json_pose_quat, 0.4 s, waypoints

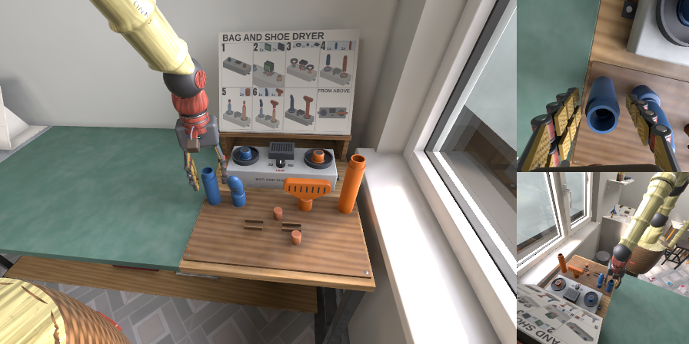R 566 -10 67, -1 0 -100, 54 -84 0, 62. Base. Camera 182 -359 517, 67 34 -66, 42 -91 -5
{"arm": {"position": [0.566, -0.010, 0.067], "rotation": [0.000, -0.960, -0.281, 0.003], "gripper": 0.062}, "base": [0.000, 0.000, 0.000]}

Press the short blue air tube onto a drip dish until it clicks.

{"arm": {"position": [0.565, -0.010, 0.065], "rotation": [-0.001, -0.960, -0.281, 0.003], "gripper": 0.029}}
